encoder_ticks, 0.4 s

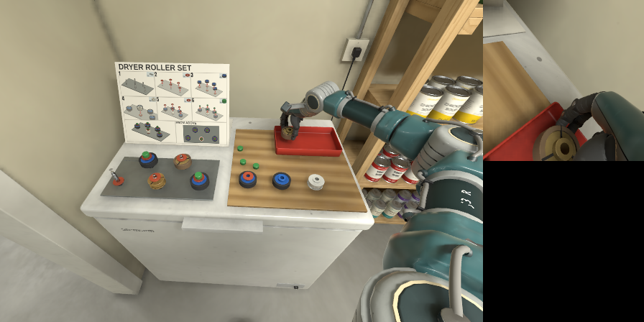R joints 73 72 -80 76 76 -47 17, 608 -484 64, 0 0 -100, 99 -15 0, 52, tips 16 12 125, 24 78 125, 7 79 125, -10 43 56, -22 42 51. Torso joints 680. Base. Head -26 46. Camera 125 -42 553, 62 -31 -72, -45 -90 0
2884,2863,1141,2911,2913,1510,2239,52,16,12,125,24,78,125,7,79,125,-10,43,56,-22,42,51,680,0,0,2048,1747,2570

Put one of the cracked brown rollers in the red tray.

2852,2853,1135,2899,2905,1548,2247,38,16,14,125,24,78,125,7,78,125,-11,43,56,-21,41,51,681,0,0,2048,1748,2570
